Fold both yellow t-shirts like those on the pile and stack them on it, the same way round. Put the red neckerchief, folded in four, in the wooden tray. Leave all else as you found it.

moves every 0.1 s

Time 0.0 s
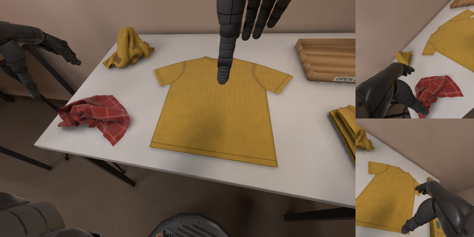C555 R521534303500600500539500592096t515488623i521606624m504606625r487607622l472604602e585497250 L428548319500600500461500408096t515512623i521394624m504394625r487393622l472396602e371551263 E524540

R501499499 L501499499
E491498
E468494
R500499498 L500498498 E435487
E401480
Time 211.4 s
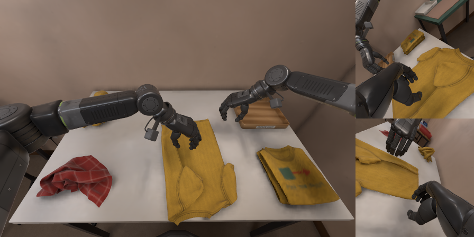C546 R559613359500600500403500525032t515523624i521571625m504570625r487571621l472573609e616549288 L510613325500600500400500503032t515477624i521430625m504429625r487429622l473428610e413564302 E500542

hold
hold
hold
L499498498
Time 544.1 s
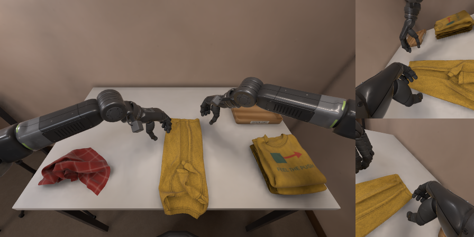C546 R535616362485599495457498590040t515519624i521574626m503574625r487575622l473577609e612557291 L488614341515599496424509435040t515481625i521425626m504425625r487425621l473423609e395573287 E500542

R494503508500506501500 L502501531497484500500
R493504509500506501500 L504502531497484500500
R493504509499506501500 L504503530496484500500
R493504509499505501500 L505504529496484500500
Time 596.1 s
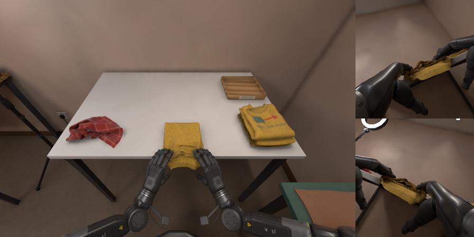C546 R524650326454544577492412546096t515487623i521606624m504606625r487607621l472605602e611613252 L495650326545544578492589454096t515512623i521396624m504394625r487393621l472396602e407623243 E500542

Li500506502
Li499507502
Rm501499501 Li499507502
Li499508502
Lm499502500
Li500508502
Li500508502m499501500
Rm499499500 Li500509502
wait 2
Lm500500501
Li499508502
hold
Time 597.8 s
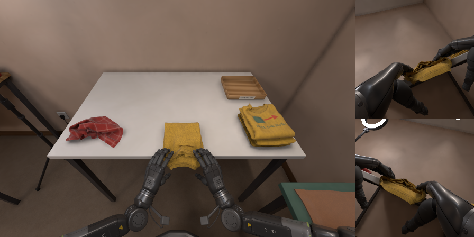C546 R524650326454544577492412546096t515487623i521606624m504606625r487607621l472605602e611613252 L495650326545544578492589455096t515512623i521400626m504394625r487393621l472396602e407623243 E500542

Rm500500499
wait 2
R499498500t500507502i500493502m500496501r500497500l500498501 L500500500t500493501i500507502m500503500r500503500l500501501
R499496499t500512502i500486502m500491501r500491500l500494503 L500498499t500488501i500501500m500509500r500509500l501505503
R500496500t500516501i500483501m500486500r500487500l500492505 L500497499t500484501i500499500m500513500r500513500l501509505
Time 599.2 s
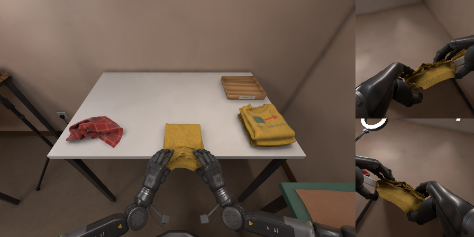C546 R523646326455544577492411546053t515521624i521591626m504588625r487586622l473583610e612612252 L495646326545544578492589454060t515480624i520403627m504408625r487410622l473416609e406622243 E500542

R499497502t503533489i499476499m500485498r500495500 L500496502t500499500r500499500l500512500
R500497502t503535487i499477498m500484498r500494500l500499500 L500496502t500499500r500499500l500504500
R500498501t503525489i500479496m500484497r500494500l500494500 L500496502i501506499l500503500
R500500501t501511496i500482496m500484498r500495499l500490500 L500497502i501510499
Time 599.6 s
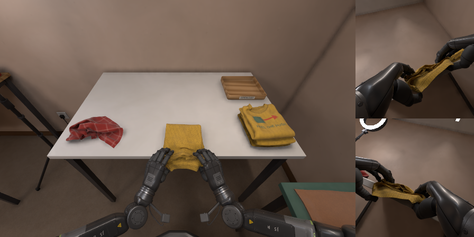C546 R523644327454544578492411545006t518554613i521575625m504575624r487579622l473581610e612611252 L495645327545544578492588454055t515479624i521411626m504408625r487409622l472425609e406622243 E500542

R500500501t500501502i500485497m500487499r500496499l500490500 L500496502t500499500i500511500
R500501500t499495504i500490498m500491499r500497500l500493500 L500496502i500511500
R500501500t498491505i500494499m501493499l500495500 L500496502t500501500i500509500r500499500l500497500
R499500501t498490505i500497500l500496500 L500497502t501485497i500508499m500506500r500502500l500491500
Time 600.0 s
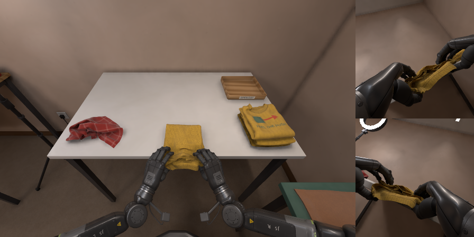C546 R523643327455544578492411545010t517547619i521571624m504572625r487576621l472571609e613611252 L495644328545544578492588454048t515479624i521423626m504408625r487409622l472424609e406622243 E500542

R499499502t498490504i500499500m500495499 L500497501t503469490i499514497m500511499r500504500l500492500
R499499502t499492503i500501500m500496500 L500497501t504461484i499519495m500515498r500505500l500496500
R500499501t500494502l500499500 L500497501t503470486i499519495m500514498r500505500l500504500
R500498501t500495502i500502501 L500497502t501486494m500510499r500505500l500507500
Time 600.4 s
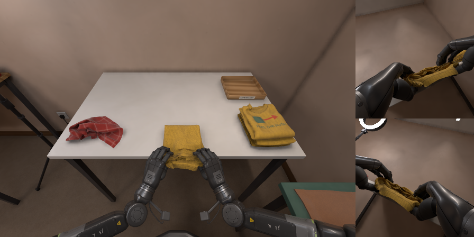C546 R523642328454544577492411546019t516537623i521572625m504570625r487575621l472569609e613611252 L495642328545544578492589454006t517448615i521430624m504425624r487415622l472421609e406622243 E500542

R499498502t500496501i500502501m500498500 L500498501t500495500i500514497m500504500l500507500
R499498502t500496501 Lt500502503i500511499r500503499l500506500
Rl500499500 L500500500t499506504i500508499m500499501l500504500
R500499500 Lt499508504i500506499r500502500l500504500
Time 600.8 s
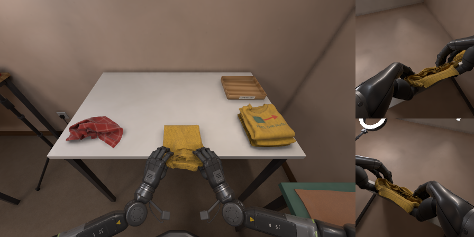C546 R523641328455544577492412546023t515533624i521573625m504568625r487575621l472569609e613610252 L496642328545544578492588454009t517454619i521433625m504426624r487419621l472428609e406622243 E500542

Ri500501500 Lt499507503i500504499m500499501
Lt499507503i500502500m500499501
Rt500499500 Lt499506502i500500501m500498500
hold
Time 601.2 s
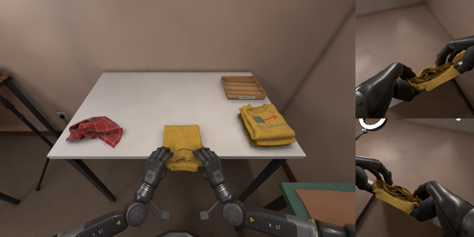C546 R523641328455544577492412546024t515532624i521574625m504568625r487575621l472568609e613610252 L496642328545544578492588454018t515462623i521433625m504424625r487420622l472430609e406622243 E500542

Lt500503501m500499500l500501500
Lt500502501
Lt500502501
hold
Lt500501500
R500499501t500501500
R500496502t500506499i500497500m500498500 L500496502t501494498i500503499m500502500r500501500
R499492503t501513497i500493499m500496499r500499500 L500492503t501487496i500507498m500504499r500502500
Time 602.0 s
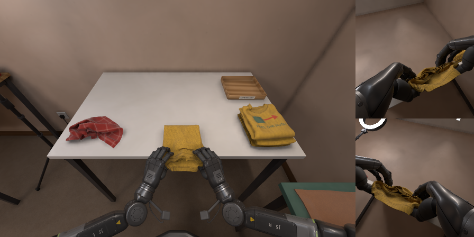C546 R523641328454544577492412546023t515533624i521574625m504568625r487575621l472568609e613610252 L496641328545544578492588454021t515465624i521434625m504424625r487420622l472431609e406622243 E500542

R499490503t502518494i500490498m500495498r500498500 L500490503t502482494i500509497m500505499r500503500
R499491503i500492498m500495499l500499500 L500492503t501487495
R500492503t501510496i500494498m500496499r500498500l500498500 L500492503t501489496m500503500r500503500l500501500
R499494502t500502500i500498500m500498500 L500493502t500496498i499505499m500501500l500502500
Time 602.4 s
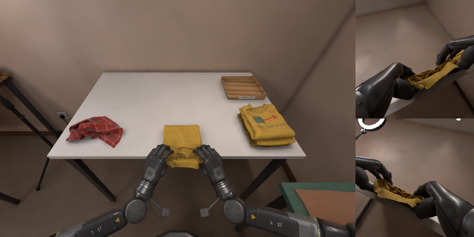C546 R523638329455545577492412546005t517546620i521566624m504564624r487573621l472568610e614609253 L496638329545544578492588454007t516455621i521436624m504429624r487423622l472431609e405621244 E500542

R500494502t499497501i500501500m500499500 L500494501t500502501i500503500m500498501
R500494501t499497501l500499500 L500495501r500501500
Rr500499500l500499500 L500496501m500499500r500501500
Lt500499500l501501500
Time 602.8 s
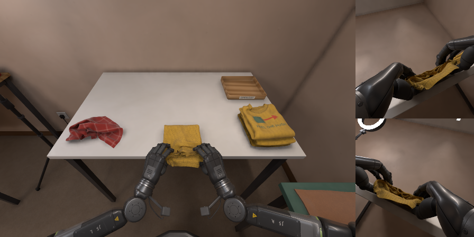C546 R523636329454545577492412546008t516543621i521567624m504564624r487573621l472566610e614609253 L496636330545545578492588454010t516457622i521437625m504427625r487424622l472432609e405621244 E500542

Lr500501500
Lr500502500
hold
Rt500501500 Li499503499
Lr500502500
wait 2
Lr500501500
Lr500501500
L500499500
Lr500501500
Lr500501500
hold
Lr500501500
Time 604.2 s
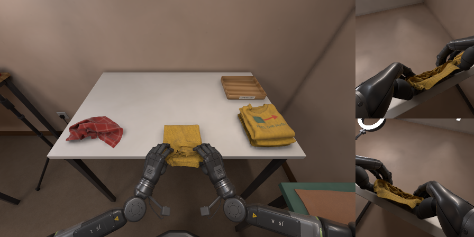C546 R523636329454544577492412546008t516543622i521568624m504564624r488572621l472566610e614609253 L496636330545544578492588454010t516458622i521437625m504428624r488430622l473433609e405621244 E500542

Lt500498499r500501500
R500498501 L500498500499500500500
R500495501498500500500 L500495500498500500500r500501500
R500490502496500500500 L499491501496500500500r500501500
R500485502495500500500 L499486502495500500500
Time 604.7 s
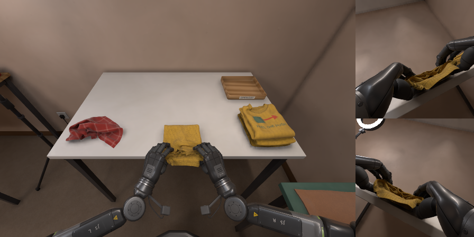C546 R523634330454547576492413548008t516543622i521568624m504564624r488572621l472566610e615608253 L496634330545547576492587452010t516457622i521437625m504428624r488431622l473433609e405621243 E500542

R499481503493500500500e507490505 L499481503493500500500r500501500
R499478504491500500500 L499477504491500500500
R500476505490500500500 L500476505490500500500r500501500
R500476506490500500500 L500476506490500500500
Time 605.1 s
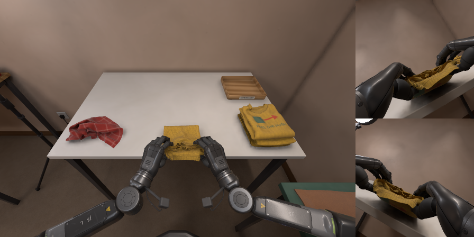C546 R523627331455554571492418557008t516543622i521568624m504564624r488572621l472566610e618604255 L496627331545554571492582443010t516458622i521437625m504428624r488432622l473433609e403619245 E500542

R500476507489500500500 L500476507489500500500r500501500
R500477508489500499500 L500477508489500500500
R500477510488500500500 L500478509488500500500t500497499m500501500r500501500
R500478510488500500500 L500479510488500500500t500498499
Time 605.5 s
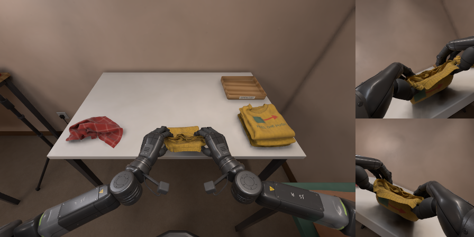C546 R523617334455565561492429570008t516543622i521568624m504564624r488572621l472566610e621597260 L496618334545565561492571430010t516458622i521437625m504428624r488433622l473433609e400614255 E500542

R500478510488500500500 L500478510488500500500t500497499r500501500
R500479510488500500500e502476522 L499479510488500500500
R500479511488500500500 L499479510488500500500t500498499r500501500
R500479511488500500500t500502499i500498500m500499500r500499500 L499479510488500500500m500499500
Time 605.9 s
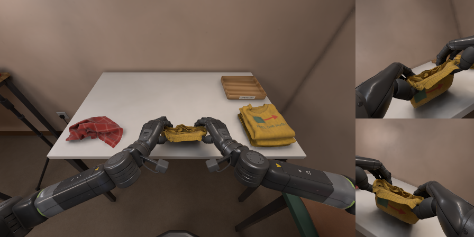C546 R523610337454573551492440580008t516543622i521568624m504564624r488572621l472566610e622588269 L496611337545573551492560420009t516457622i521437625m504429624r488434622l473433609e400607267 E500542

R499479510488500500500 L500479511488500500500t500497499r500501500
R500480511488500500500t500501500i500499500 L500480511488500500500t500498500e502477526
R500480511489500500500l500499500 L500480511488500500500t500497499r500501500e502477525
R500480511489500500500 L500480511488500500500e503478524
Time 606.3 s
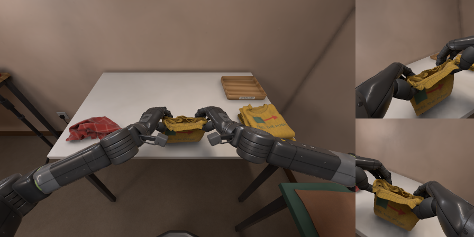C546 R523602342454581536492456589008t516542622i521567624m504563625r488571621l472565610e621579276 L496602342545582536492544411010t515458622i521437625m504428624r488435622l473433609e401599277 E500542

R499482509488500499500 L500481510488500500500t500498499r500501500
R499480508488500499500t500502499i500499500m500499500 L500479508489500500500t501497499m500501500
R500481505489500500500 L500480505489500500500t500498499
R503480502490499500500t500501500 L502480501490499500500r500501500
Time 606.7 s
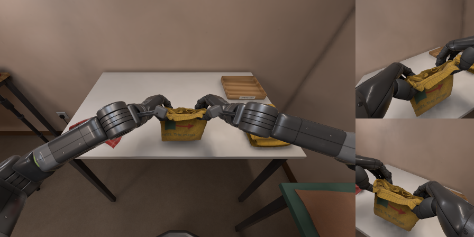C546 R523595345455586522492471595007t516543622i521567624m504563625r488571621l472565609e620571281 L496595344545587522492529405010t515458622i521437625m504429624r488436622l473433609e403591285 E500542

R506480500491498500500 L506480499491498500500
R511479499492498500500 L511480497492498500500
R516480499492498500500l500499500 L515480496492498499500t501498500
R519481498492497499500t500502499m500499500e510480492 L519480495493497499500
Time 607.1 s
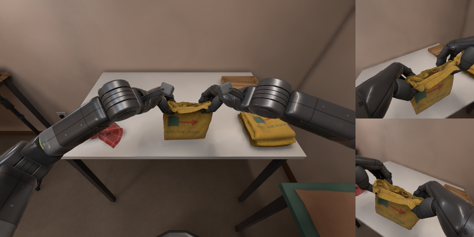C546 R526588345455588512489481598008t516542622i521567624m504563625r488571621l472565609e622564281 L499588344544588514494518402010t515458622i521437625m504429624r488437622l473433609e409586293 E500542

R520482498492497499500 L520482494493497500500
R520485498492497500500 L521485494492497500500l500501500
R519488497493497500500 L519488494493497500500t500497499
R518490497496496500500 L518490494496497500500
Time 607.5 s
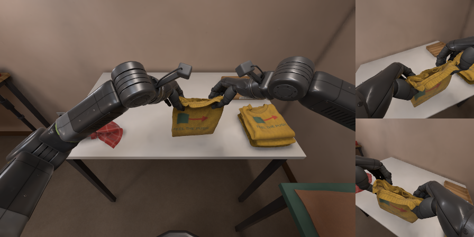C546 R534582344455589500485492599007t516543622i521567624m504563625r488571621l472564609e625558277 L507582342545589506499507400010t515458623i521437625m504429624r488437622l473434609e420582300 E500542

R517491496498496499500 L517492493498496500500e519491510
R517492496498496499500 L518492491498496499500
R517492495498496499500 L518492491498496499500
R518493495498496500500 L518493491498496499500
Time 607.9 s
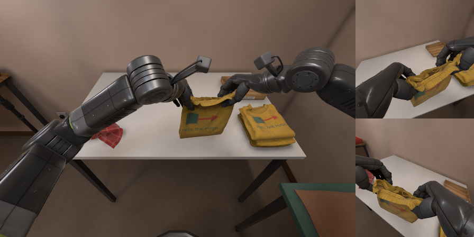C546 R541579342456589494480496598007t516543622i521567624m504563625r488571621l472564609e628557273 L515579339545589505504503400010t515458622i521437625m504429624r488437622l473434609e428579304 E500542

R518493494498496500500 L518493491498495500500e521491508
R518493494498495499500 L518493489498495500500e518485509
R517493493498495499500 L519493489499496500500e515479509
R517494493498496499500 L519494489499496499500e514478508
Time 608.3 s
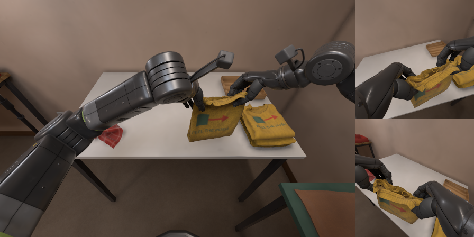C546 R549576340457589488473499596007t516543622i521567624m504563625r488571621l472564609e630556268 L523577335545589506511501401010t515458622i521437625m504429624r488437622l473434609e435573307 E500542

R518495493498496500500 L519494488498496499500e515476507
R519495492498496500500 L519495487498496500500e517477506
R519495492498495500500 L520495487498496500500e519476505
R519496491498495499500 L520496487498496499500e519476504
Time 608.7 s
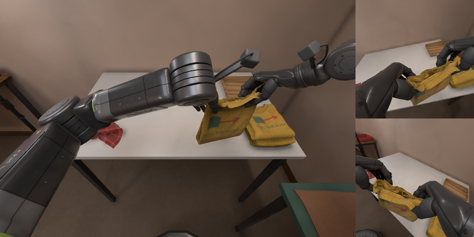C546 R557575337458589483467502594007t516543622i521567624m504563625r488571621l472564609e633556264 L532575330545589506517498401010t515458622i521437625m504429624r488437622l473434609e442564309 E500542

R519497492498496499500 L520496486498496499500e520476503
R519497491498496499500 L520496486498495499500e522476502
R519496491498496499500 L520497486499496500500e522476501
R518497491499496500500 L519498487499496500500e520476500
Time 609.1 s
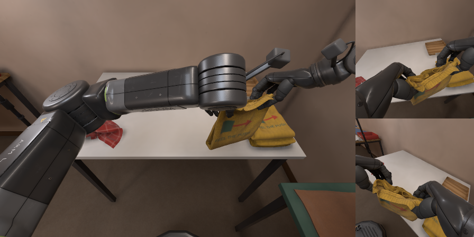C546 R566574334460589478462505592007t516543622i521567624m504563625r488571621l472564609e635555259 L540574325545589506523495403010t515458622i521437625m504429624r488437622l473434609e450554310 E500542

R515498492499497500500 L516498489499497500500e517479499
R511499494499497499500 L511498491499498499500e513483498
R506498496499498499500 L506498494499499499500e509488498
L502498496
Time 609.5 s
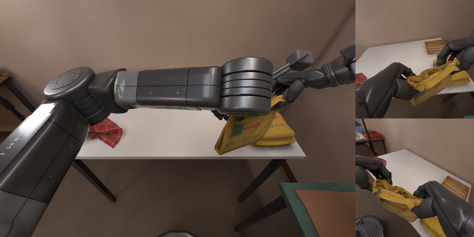C546 R570574331461589476458506591007t516543622i521567624m504563625r488571621l472564609e636555257 L545574322545589507526494404010t515458622i521437625m504429624r488437622l473434609e454547310 E500542

L500499498
R499499499 L499499499500500500500
hold
hold
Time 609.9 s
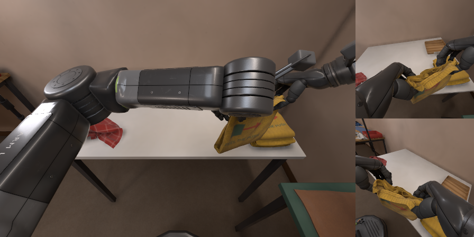C546 R571574331461589476458506591007t516543622i521567624m504563625r488571621l472564609e636555256 L546574322545589507526494404010t515458622i521437625m504429624r488437622l473434609e455547310 E500542

hold
L499498498
R498498498 L498498498
L498498498
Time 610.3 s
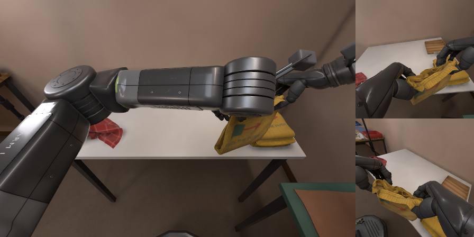C546 R571574331461589476458507591007t516543622i521567624m504563625r488571621l472564609e636555256 L546574322545589507526494404010t515458622i521437625m504429624r488437622l473434609e455547310 E500542

hold
R499498498
hold
hold
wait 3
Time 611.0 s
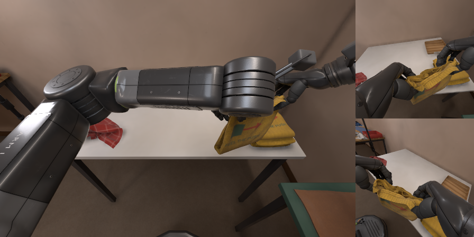C546 R571574331461589476458506591007t516543622i521567624m504563625r488571621l472564609e636555256 L546574322545589507526494404010t515458622i521437625m504429624r488437622l473434609e455547310 E500542

B505499496
B516497487
B530495477
B542492468
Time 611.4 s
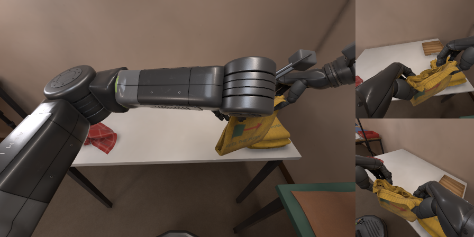C546 R571573331461589476458506591007t516543622i521567624m504563625r488571621l472564609e636555258 L546573322546589507526494404010t515458622i521437625m504429624r488437622l473434609e454547309 E500542

B550490462
B557488457
B559488454
B559488454
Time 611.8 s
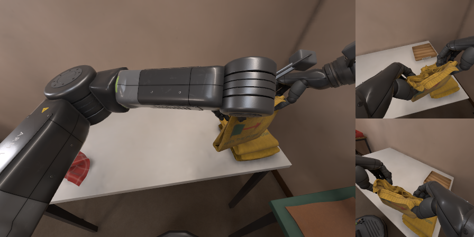C546 R571574331461589475458507591007t516543622i521567624m504563625r488571621l472564609e636555256 L546574321545589506526493404010t515458622i521437625m504429624r488437622l473434609e455547309 E500542

B556488456
B549490463
B540492469
B529494477
